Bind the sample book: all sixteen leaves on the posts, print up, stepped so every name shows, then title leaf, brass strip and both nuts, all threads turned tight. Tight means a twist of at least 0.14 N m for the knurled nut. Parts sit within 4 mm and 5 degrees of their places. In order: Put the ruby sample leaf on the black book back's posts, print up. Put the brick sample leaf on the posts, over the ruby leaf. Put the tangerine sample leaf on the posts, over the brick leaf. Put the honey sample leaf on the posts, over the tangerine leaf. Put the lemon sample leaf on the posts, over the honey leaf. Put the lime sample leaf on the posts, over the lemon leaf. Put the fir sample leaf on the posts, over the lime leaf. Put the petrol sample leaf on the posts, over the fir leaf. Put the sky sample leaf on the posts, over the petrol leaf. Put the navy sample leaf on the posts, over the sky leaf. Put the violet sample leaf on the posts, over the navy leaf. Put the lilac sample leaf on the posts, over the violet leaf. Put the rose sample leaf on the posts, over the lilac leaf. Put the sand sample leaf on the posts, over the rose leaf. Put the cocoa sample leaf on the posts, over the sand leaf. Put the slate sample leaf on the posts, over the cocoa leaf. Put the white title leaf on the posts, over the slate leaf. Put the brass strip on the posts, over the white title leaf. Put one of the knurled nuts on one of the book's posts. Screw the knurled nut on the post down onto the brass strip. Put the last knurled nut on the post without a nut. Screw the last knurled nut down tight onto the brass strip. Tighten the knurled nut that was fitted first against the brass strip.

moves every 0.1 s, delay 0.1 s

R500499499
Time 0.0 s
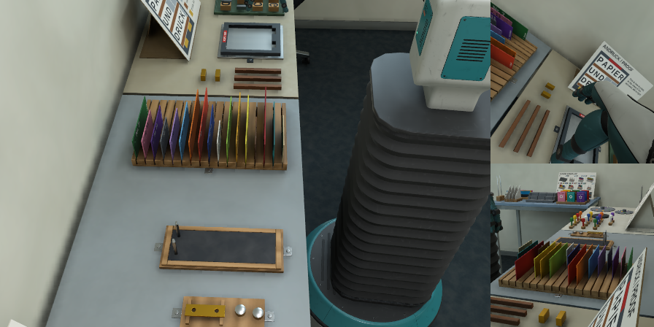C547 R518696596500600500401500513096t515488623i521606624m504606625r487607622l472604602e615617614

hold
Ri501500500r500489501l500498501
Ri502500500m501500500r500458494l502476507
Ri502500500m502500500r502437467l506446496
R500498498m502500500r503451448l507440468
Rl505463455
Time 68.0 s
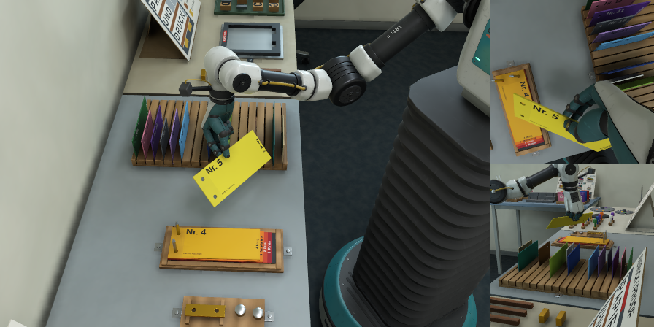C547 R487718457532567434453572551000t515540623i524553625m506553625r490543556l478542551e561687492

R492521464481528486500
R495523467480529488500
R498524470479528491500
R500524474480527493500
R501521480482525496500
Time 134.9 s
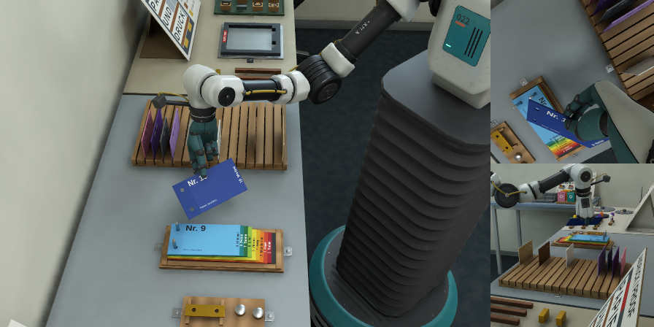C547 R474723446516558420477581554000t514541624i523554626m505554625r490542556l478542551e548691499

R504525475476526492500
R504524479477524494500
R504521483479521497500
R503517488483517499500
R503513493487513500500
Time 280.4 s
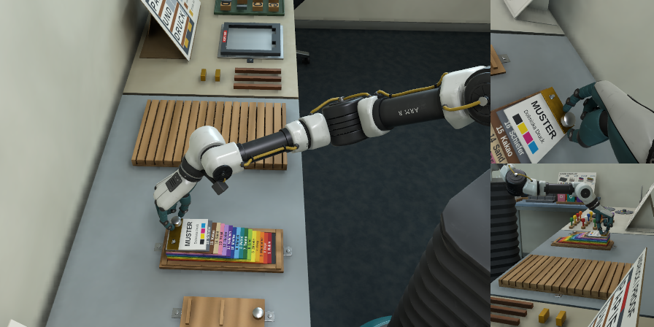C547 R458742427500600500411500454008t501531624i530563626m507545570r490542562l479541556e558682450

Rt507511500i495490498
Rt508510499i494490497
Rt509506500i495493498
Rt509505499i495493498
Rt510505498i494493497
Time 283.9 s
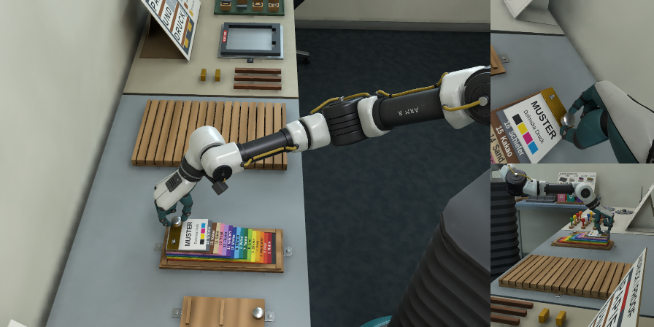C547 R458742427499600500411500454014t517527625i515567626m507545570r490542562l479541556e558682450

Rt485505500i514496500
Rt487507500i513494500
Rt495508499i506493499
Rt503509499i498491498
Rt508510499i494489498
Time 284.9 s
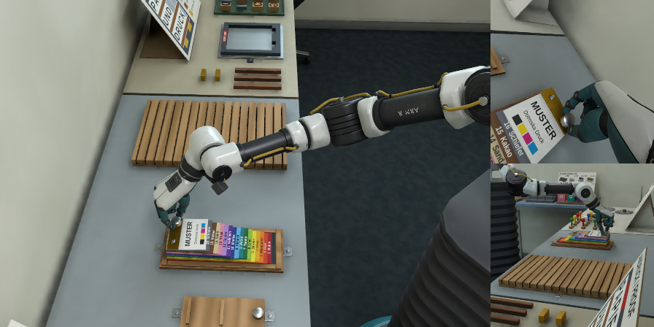C547 R458742427499600500411500454003t504534625i527560626m507545570r490542562l479541556e558682450

Rt511507498i493493497
Rt511508497i494492497
Rt511510497i495491497
hold
Rt505501500i497500500
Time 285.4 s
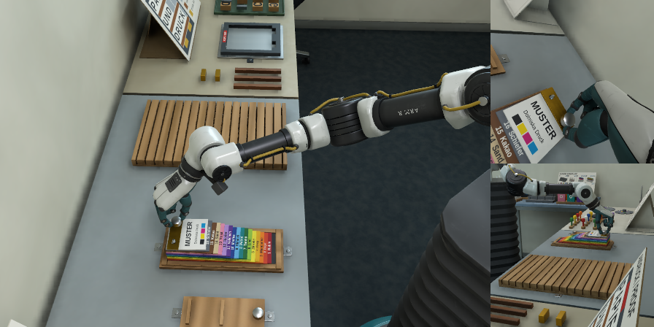C547 R458742427499600500411500454009t513530625i517564626m507545570r490542562l479541556e558683450

Rt503498500i498502500
Rt502496500i499504500
Rt500497499i502503499
Rt492500499i507501499
Rt486504500i512497500
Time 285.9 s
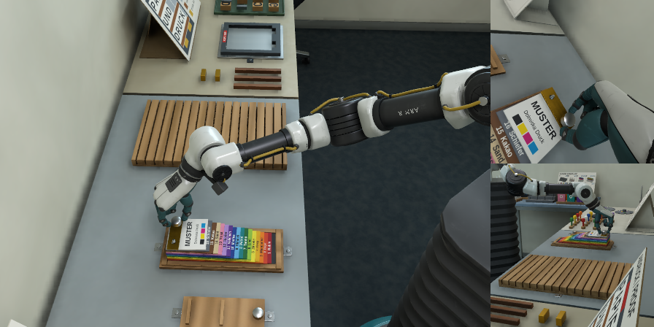C547 R458742427500600500411500454015t516526624i516568625m507545570r490542562l479541556e558683450

Rt485507500i513494500
Rt492508500i509493500
Rt500509499i501492499
Rt506510499i495490498
Rt508510499i494490498
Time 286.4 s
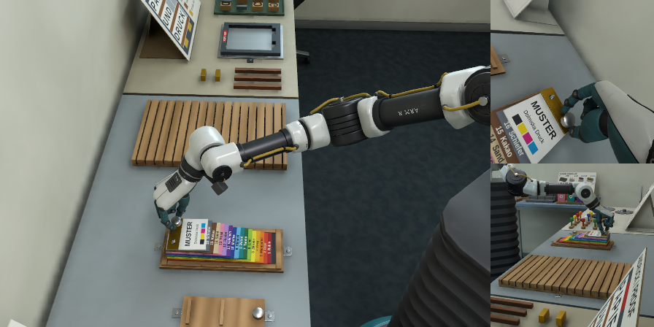C547 R458742427500600500411500454001t501535624i530560625m507545570r490542562l479541556e558683450

Rt509506500i495492498
hold
Rt510506499i495493497
Rt511506498i494493497
Rt512506498i493493497
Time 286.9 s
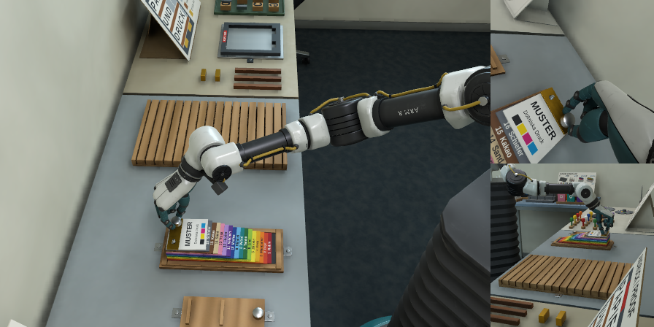C547 R457742427499600500411500454003t504534625i526561626m507545570r490542562l479541556e558682450

Rt512507498i494492497
Rt511509497i495491497
Ri496490497
Rt507511497
R502498499t503499500i498501500
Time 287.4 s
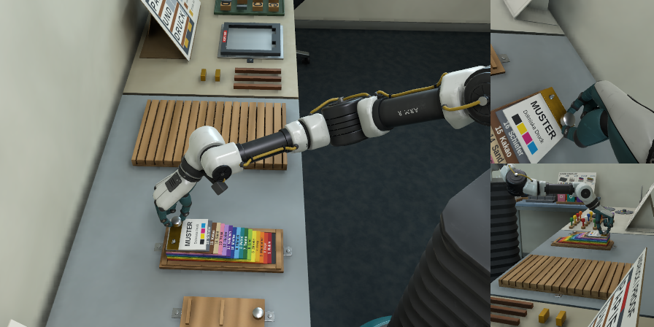C547 R457742427499600500411500454009t515530625i516564626m507545570r490542562l479541556e558683450

Rt502496500i499504500
Rt500496499
Rt495498499i505502499
Rt488501500i511499500
Rt485506500i514495500
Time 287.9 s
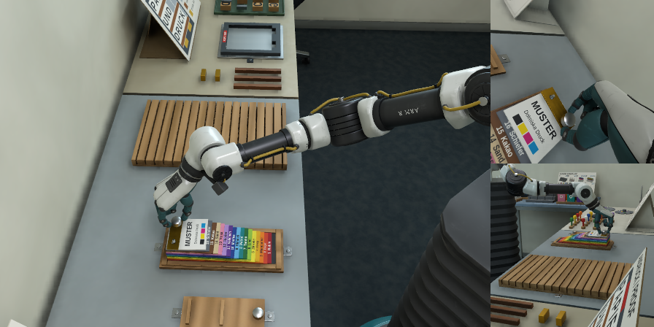C547 R458742427500600500411500454014t514527624i518567625m507545570r490542562l479541556e558683450

Rt489508500i511493500
Rt496508500i504492499
Rt504509499i497491498
Rt508510499i494490498
Rt509506499i495493498
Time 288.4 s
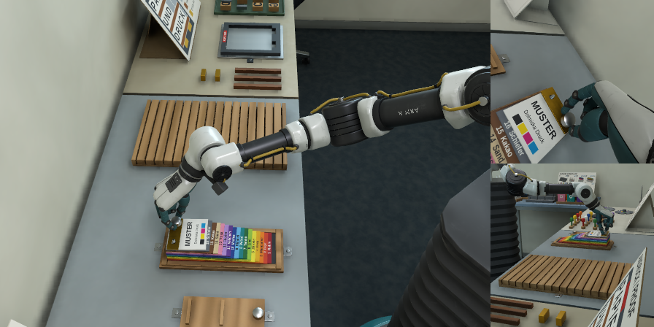C547 R458742427500600500411500454001t502536624i529558625m507545570r490542562l479541556e558683450

Ri495493498
Rt509506499i495494497
Rt509506498i494494497
Rt510507498i494493497
Rt510507497i494493497
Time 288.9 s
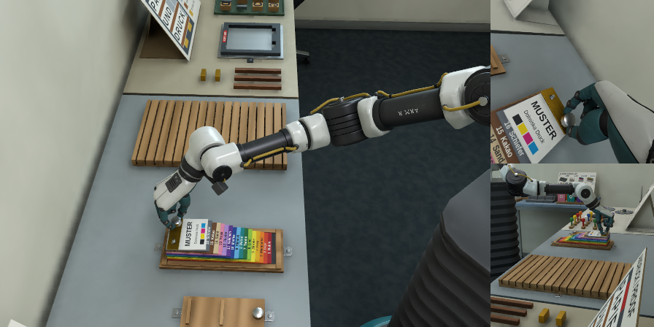C547 R458742427500600500411500454005t506533624i524561626m507545570r490542562l479541556e558683450

Rt510509497i494492497
Rt509510497
Rt508511497
Rt504500500i498501500
Rt502497500i498503500
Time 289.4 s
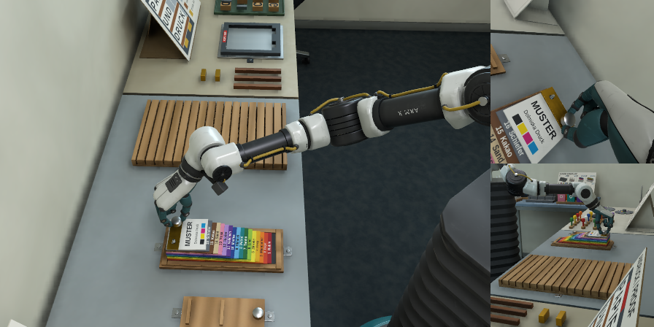C547 R458742427499600500411500454009t515530625i516564625m507545570r490542562l479541556e558683450

Rt502496500i499504500
Rt497497500i502503500
Rt491500500i509501500
Rt485504500i513496500
Rt486507500i513493500
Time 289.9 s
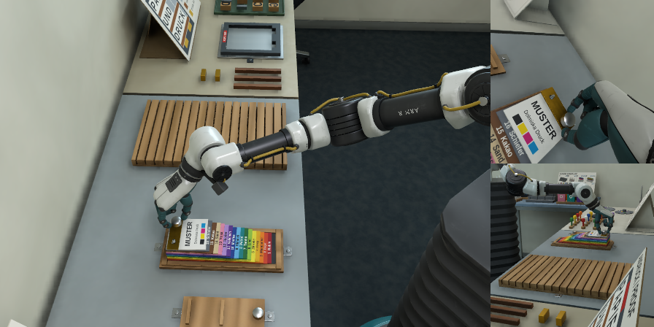C547 R458742427500600500411500454014t510527625i521568626m507545570r490542562l479541556e558683450

Rt493508499i507493499
Rt501509499i499492499
Rt507511499i494490498
Rt508509499i494490498
Rt509506500i496493498
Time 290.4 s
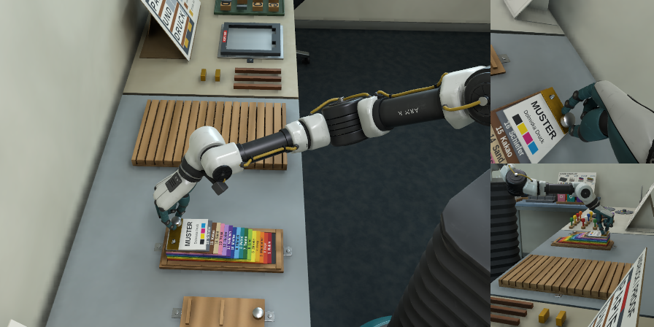C547 R458742427500600500411500454001t502536624i528559626m507545570r490542562l479541556e558683450

Rt509506499i496493497
Rt510505499i495494497
Rt511506498i494493497
Rt511506498i493493497
Rt511508497i494492497
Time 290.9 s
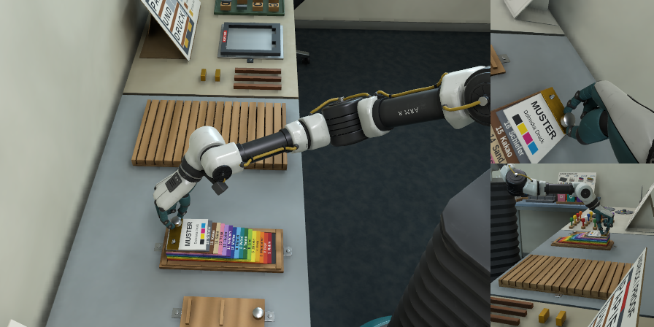C547 R458742427500600500411500454005t507533625i524562626m507545570r490542562l479541556e558683450

Rt511509497i495491497
Ri496490497
Ri498490497
Rt503499500i498502500
Rt502496500i499504500
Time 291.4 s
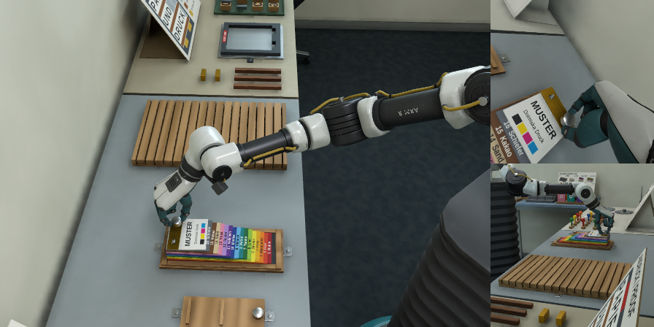C547 R458742427499600500411500454010t515530625i515564626m507545570r490542562l479541556e558683450

Rt500497500i500504500
Rt494499499i506502499
Rt487503500i512498500
Rt485506500i514494500
Rt490508500i510493500
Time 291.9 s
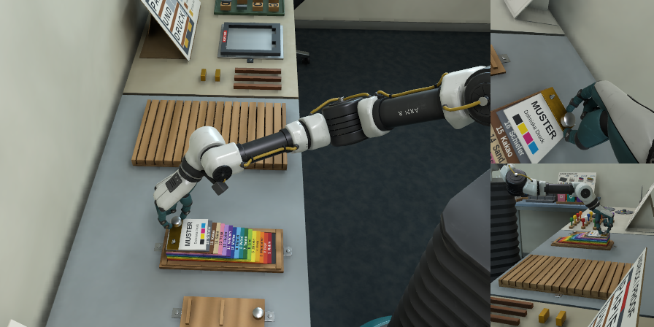C547 R458742427500600500411500454013t507528625i524567626m507545570r490542562l479541556e558683450

Rt498509499i502492499
Rt505510499i496490498
Rt508510499i494490498
Rt509506500i495492498
Rt509505499
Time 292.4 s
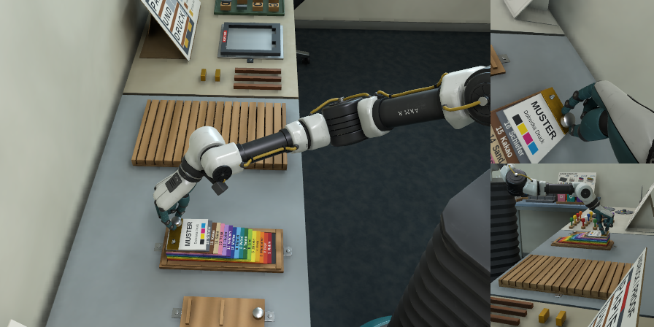C547 R458742427500600500411500454001t502536624i528559626m507545570r490542562l479541556e558683450

Rt510505499i495493497
Rt511506498i494493497
Rt511506498i493493497
Rt512507498i494492497
Rt511509497i494491496
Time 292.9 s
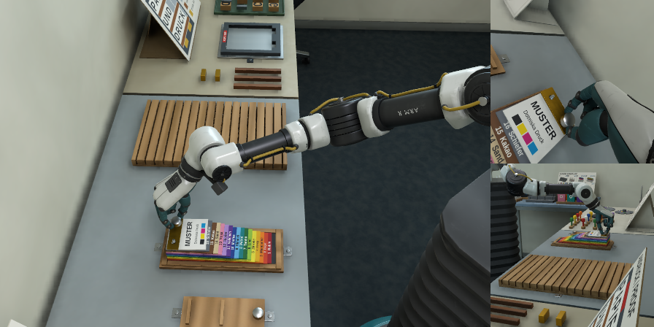C547 R458742427499600500411500454007t508532624i522563626m507545570r490542562l479541556e558683450

Rt510510497i496490497
hold
Rt503499500i499500500
Rt502496500i499503500
Rt501496499i499504499
